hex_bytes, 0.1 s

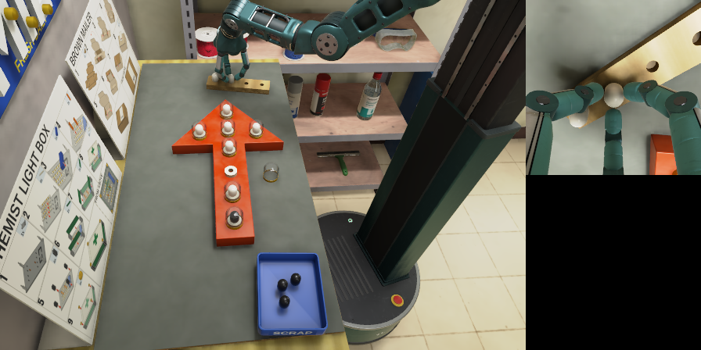R -61 698 1016, 0 100 0, 37 0 -93, 24, tips 0 -20 152, 18 10 153, -18 10 153. Base. Camera 751, 4 76 65, 100 -6 0

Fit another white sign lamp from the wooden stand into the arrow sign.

8017FD810800800800F8D8008218007E47F080281C7F0802800800800
